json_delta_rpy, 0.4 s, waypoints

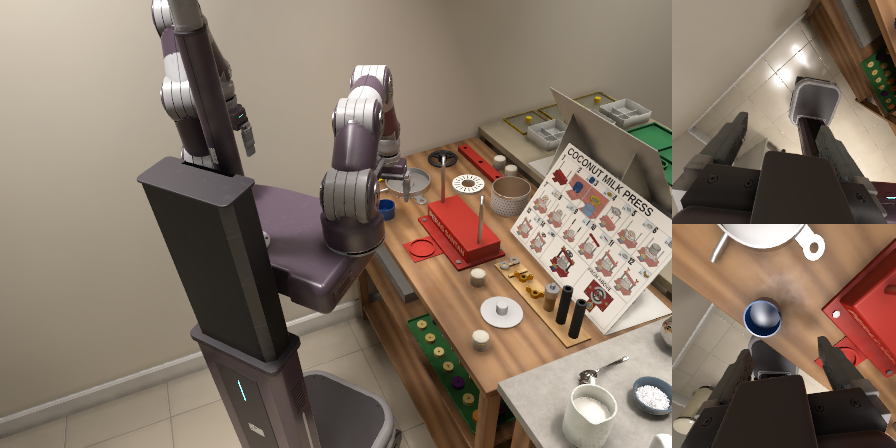R 503 -41 866, 0 -1 -100, 23 -97 1, 88. L 280 322 1082, 0 0 -100, -1 -100 0, 94. Base. Camera -656 -664 1831, 63 46 -63, 51 -85 -11

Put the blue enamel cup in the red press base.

{"right": {"position": {"x": 18.4, "y": 40.3, "z": -14.7}, "rotation": {"roll": 0.3, "pitch": -0.6, "yaw": 1.5}}, "left": {"position": {"x": 0.1, "y": -0.4, "z": 0.0}, "rotation": {"roll": 0.2, "pitch": 0.2, "yaw": 0.6}}}
